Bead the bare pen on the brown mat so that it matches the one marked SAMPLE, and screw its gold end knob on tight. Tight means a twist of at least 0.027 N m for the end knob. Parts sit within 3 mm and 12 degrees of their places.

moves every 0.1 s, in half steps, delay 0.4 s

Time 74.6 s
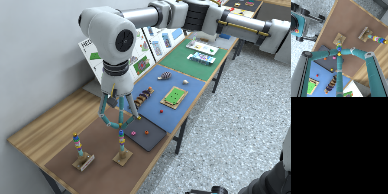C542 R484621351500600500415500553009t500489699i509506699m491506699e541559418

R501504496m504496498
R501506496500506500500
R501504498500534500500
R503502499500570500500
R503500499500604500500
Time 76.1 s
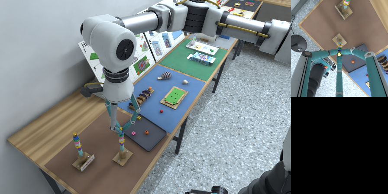C542 R484625351500600500531500595009t500489699i509505699m491505699e541560419

R501500498500636500500
R501500498500638500500
R501500498500638500500
R501500496500638500500
R501500498500638500500i495498498m503496498
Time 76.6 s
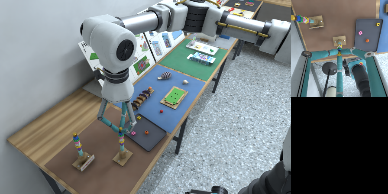C542 R484625351500600500597500523009t500489699i509505699m491506699e541560418

R501500498500638500500
R501500498500638500500
R501498496500636500500
R501498498500634500500
R501498498500626500500
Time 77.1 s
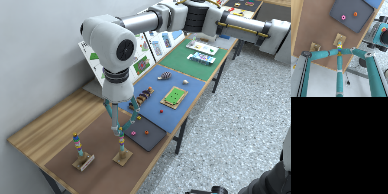C542 R484625351500600500570500429009t500489699i509505699m491506699e541560419

R501500498500610500500
R503500497500574500500
hold
Ri497499499m505497499
R501498498
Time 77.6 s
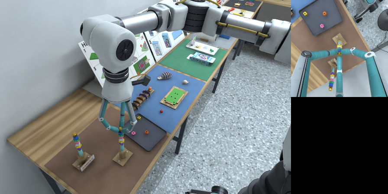C542 R484625351500600500470500405009t500489699i509505699m490506699e541559419

hold
Rt500502500m503497499
Rt500501500i499499500m501499500
Rt500499500i501500500m499500500
Ri501501500m499501500
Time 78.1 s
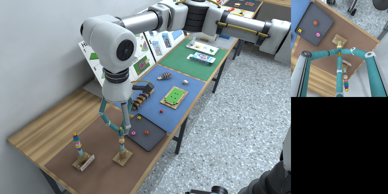C542 R484625351500600500448500415009t500489699i509506699m491506699e541559419

Rt500498500i502501500m498501500
hold
Ri502501500m498501500
Rt500499500
Rt500498500i502501500
hold
R501498496500496500500
R501498496500468500500
R501498498500432500500
R501498498500398500500
R501498498500380500500
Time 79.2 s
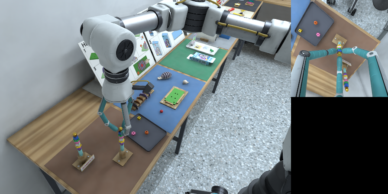C542 R484625351500600500448500414018t500485699i513508699m487508700e541559419

R501498496500370500500
R501498496502366501500
R501498496502364501500
R503498499502364501500
R503498499500366500500
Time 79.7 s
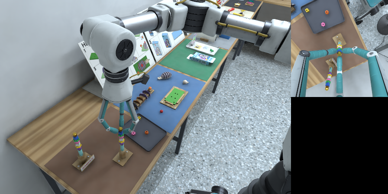C542 R484625351500600500505500400018t500485699i513508699m487508700e541560419

R501498498500366500500
R501498498500366500500
R501498498500366500500
R501498496500366500500
R501498498500364500500
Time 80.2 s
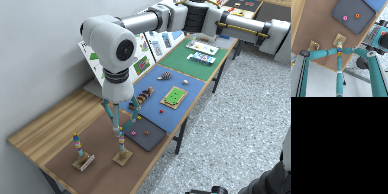C542 R484625351500600500592500460018t500485699i513508699m487508700e541560419

R501498498500364500500
R501498498500364500500
R503498497500366500500
R501498496500366500500
R501498496500366500500
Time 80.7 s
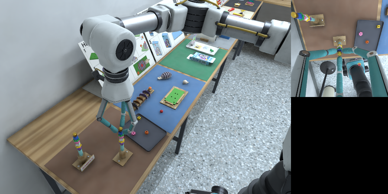C542 R484625351500600500583500556018t500485699i513508699m487508700e541560419

R501498498500366500500
R501498498500364500500
R503498499500364500500
R501498498500364500500
R501500496500366500500
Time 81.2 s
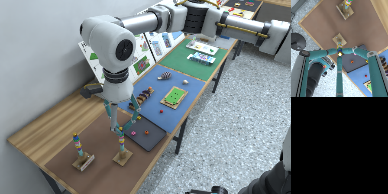C542 R484625351500600500498500600018t500485699i513508699m487508700e541561418

R501498498500366500500
R501498496500368500500
R501498498500376500500
R501498498500392500500
R501498498500428500500
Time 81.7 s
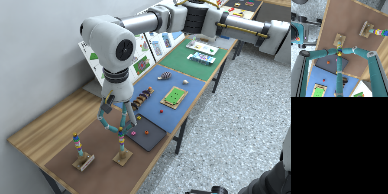C542 R484626351500600500420500560018t500485699i513508699m487508700e541561418

hold
R503498497
hold
hold
hold
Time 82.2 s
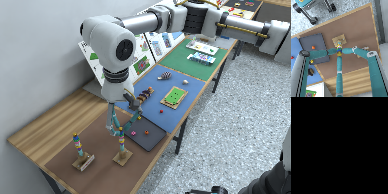C542 R484625351500600500401500485018t500485699i513508699m487508700e541561419

hold
Rt500504500i496498500m504497500
R501496498
Rt500504500i496498500m504497500
R499496496500504500500t500504500i496498500m505498500
R501498496500532500500t500501500i498499499m503499499
R501498496500566500500t500504498i493496497m508496496
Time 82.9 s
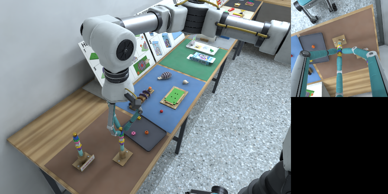C542 R484625351500600500401500485013t500487699i511507699m489506700e541561419

R501498498500602500500m507495496
R501498498500620500500t500505498
R501498498502630501500m505496498
R501498496502634501500
R501498496502636501500
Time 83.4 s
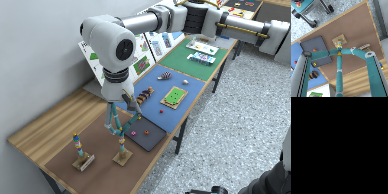C542 R484625351500600500401500516008t500489699i510505699m492505699e541561419

R501498496499636502500
R503498499499634502500
R503498499499634502500
R501498498500634500500
R501498496500634500500
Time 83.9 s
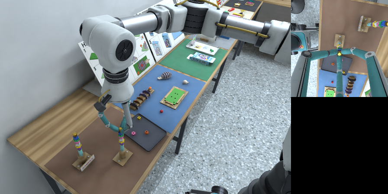C542 R484625351500600500459500591008t500489699i510505699m492505699e541561418

R501496496500634500500
R501496496500634500500e500494500
R501496498500634500500
R501498498500636500500
R501498498500636500500m505495498
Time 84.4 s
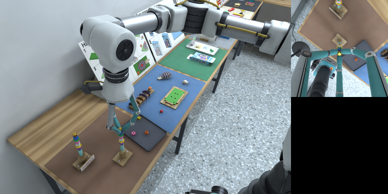C542 R484625351500600500546500589008t500489699i510505699m492505699e541561418

R501498498500636500500
R501498498500634500500
R501498496500634500500
R501498496500634500500
R501498496500634500500
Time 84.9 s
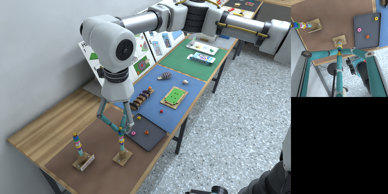C542 R484625351500600500600500499009t500489699i510505699m491505699e541560419

R501498498500634500500
R503498499500634500500
R503498499500634500500
R501498496500634500500
R501498496500624500500
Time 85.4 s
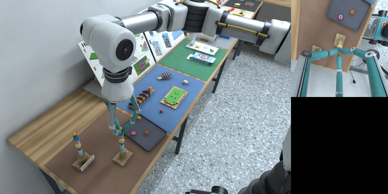C542 R484625351500600500562500421009t500489699i509505699m491504699e541560419

R501498496500608500500
R501498498500572500500
hold
hold
hold
